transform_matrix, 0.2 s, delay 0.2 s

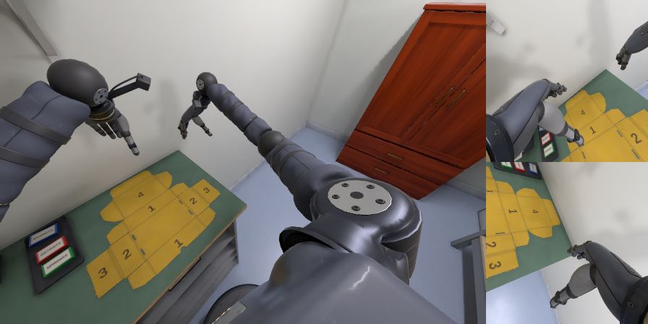R 664 -294 1040, -11 -10 -99, 72 68 -14, 96, tips 15 -12 123, 21 106 124, 4 106 125, -13 107 122, -28 104 102. L 614 -61 1161, 0 0 -100, -100 0 0, 96, tips 15 12 123, 21 -106 124, 4 -106 125, -13 -107 122, -28 -104 102. Base. Head -43 46. Camera 110 -54 1463, 51 -47 -72, -68 -73 0
right matrix: -0.689 0.717 -0.105 0.664 0.725 0.682 -0.099 -0.294 0.001 -0.144 -0.990 1.040; gripper: 0.096; thumb: 0.015 -0.012 0.123; index: 0.021 0.106 0.124; middle: 0.004 0.106 0.125; ring: -0.013 0.107 0.122; little: -0.028 0.104 0.102
left matrix: 0.000 -1.000 -0.001 0.614 -1.000 0.000 -0.002 -0.061 0.002 0.001 -1.000 1.161; gripper: 0.096; thumb: 0.015 0.012 0.123; index: 0.021 -0.106 0.124; middle: 0.004 -0.106 0.125; ring: -0.013 -0.107 0.122; little: -0.028 -0.104 0.102
base: 0.000 0.000 0.000
head: -0.745 0.804

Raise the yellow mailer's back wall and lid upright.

right matrix: -0.689 0.717 -0.104 0.663 0.725 0.682 -0.098 -0.296 0.001 -0.143 -0.990 1.040
left matrix: 0.000 -1.000 -0.001 0.613 -1.000 0.000 0.000 -0.061 0.000 0.001 -1.000 1.161
base: 0.000 0.000 0.126
